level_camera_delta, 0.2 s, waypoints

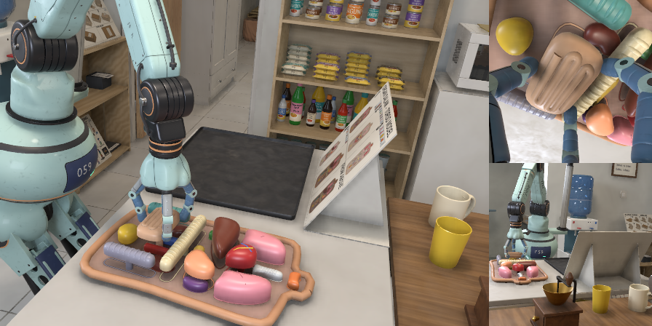R -115 506 771, 0 100 1, 96 1 -29, 73, tips 0 -47 147, 38 22 147, -38 22 147. Base. Camera 582, 4 43 90, 100 -8 0

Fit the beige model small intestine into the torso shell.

R501508500500500500485t500509499i496493499m503494499 B500500500
